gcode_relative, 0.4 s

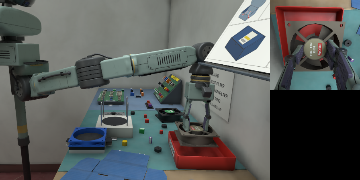R 850 -219 104, -3 -9 -100, -100 6 2, 53. Base. Camera 592 -880 366, 7 98 -21, 100 -6 3

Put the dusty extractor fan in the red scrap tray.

G91 G1 X0.2 Y-0.1 Z-19.6 A0.0 B0.0 C0.0 S42.0
